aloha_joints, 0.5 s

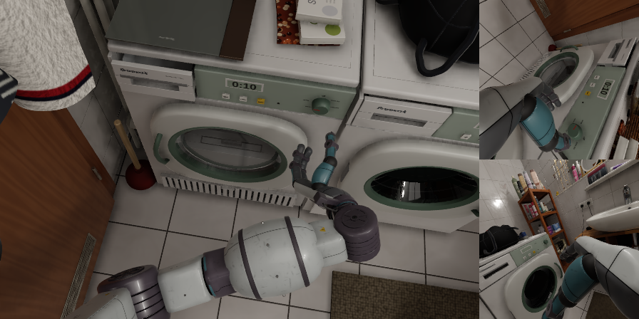R joints 21 7 -12 118 9 -34 55, 674 -45 773, 51 68 -52, 86 -45 24, 119, tips 21 -14 152, 30 130 154, 6 130 155. L joints 47 17 -22 91 -37 -95 -139, 766 403 764, 70 71 0, 38 -37 85, 69, tips 22 -12 153, 30 -102 154, 5 -102 154. Torso joints 418. Camera 341 161 1626, 27 33 -90, 81 -58 3
[0.825, 0.300, -0.384, 1.594, -0.639, -1.663, -2.424, 0.58, 0.022, -0.012, 0.153, 0.030, -0.102, 0.154, 0.005, -0.102, 0.154, 0.358, 0.118, -0.209, 2.051, 0.153, -0.593, 0.952, 1.00, 0.021, -0.014, 0.152, 0.030, 0.130, 0.154, 0.006, 0.130, 0.155, 0.418]

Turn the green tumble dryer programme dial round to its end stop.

[0.742, 0.272, -0.347, 1.726, -0.614, -1.621, -2.300, 0.71, 0.022, -0.005, 0.153, 0.030, -0.111, 0.154, 0.005, -0.110, 0.154, 0.358, 0.117, -0.209, 2.050, 0.151, -0.594, 0.952, 1.00, 0.021, -0.014, 0.152, 0.030, 0.130, 0.154, 0.006, 0.130, 0.155, 0.418]
